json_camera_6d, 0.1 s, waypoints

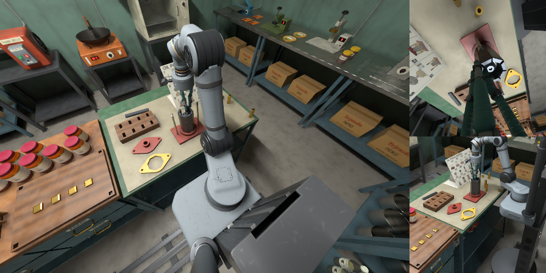R -101 -175 774, -1 55 83, 75 56 -36, 20. Base. Camera 746, 0 -55 -83
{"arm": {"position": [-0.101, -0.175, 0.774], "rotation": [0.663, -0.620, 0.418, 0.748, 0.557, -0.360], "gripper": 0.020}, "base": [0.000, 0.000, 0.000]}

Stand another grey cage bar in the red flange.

{"arm": {"position": [-0.101, -0.173, 0.777], "rotation": [0.661, -0.621, 0.422, 0.751, 0.550, -0.365], "gripper": 0.009}, "base": [0.000, 0.000, -0.001]}
